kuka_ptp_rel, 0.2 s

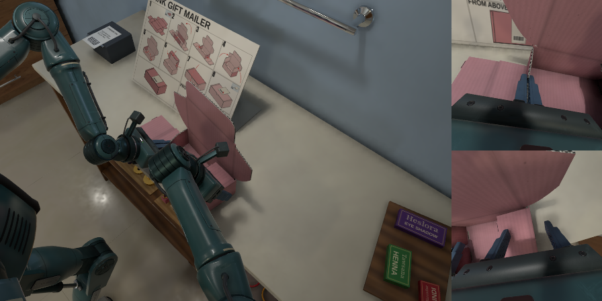R joints 81 35 -88 113 -126 84 -101, 494 -99 87, 49 0 -87, 1 -100 0, 71. L joints 101 23 -133 122 -159 75 -55, 486 104 40, 81 0 -59, -1 -100 -2, 3. Torso joints 356. Base. Camera 265 -432 771, 37 47 -80, 78 -62 0

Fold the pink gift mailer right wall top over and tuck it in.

R: PTP_REL {A1 -1.97, A2 -0.59, A3 -3.28, A4 2.39, A5 -11.69, A6 -1.16, A7 5.18}
R: GRIP(60.6)
L: GRIP(0.4)
